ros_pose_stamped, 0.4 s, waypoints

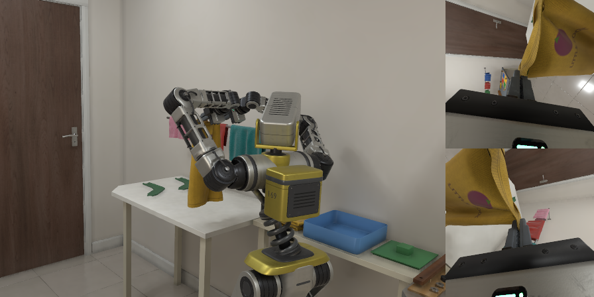R 521 -49 496, 87 22 -45, 44 10 89, 4. L 489 77 497, 87 22 -44, -43 -11 -90, 3. Base. Camera -1075 869 649, 85 -50 -16, -50 -87 4
right_pose: {position: {x: 0.5207, y: -0.0486, z: 0.4963}, orientation: {x: 0.526, y: 0.668, z: 0.415, w: 0.322}}
right_gripper: {position: 0.0036}
left_pose: {position: {x: 0.4888, y: 0.0770, z: 0.4967}, orientation: {x: -0.670, y: 0.522, z: -0.322, w: 0.417}}
left_gripper: {position: 0.0029}
base: {forward: 0.0000, left: 0.0000, turn_left: 0.000}

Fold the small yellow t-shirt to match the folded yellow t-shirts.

right_pose: {position: {x: 0.5797, y: -0.0612, z: 0.4851}, orientation: {x: 0.515, y: 0.653, z: 0.438, w: 0.341}}
right_gripper: {position: 0.0011}
left_pose: {position: {x: 0.5480, y: 0.0644, z: 0.4856}, orientation: {x: -0.657, y: 0.512, z: -0.342, w: 0.436}}
left_gripper: {position: 0.0000}
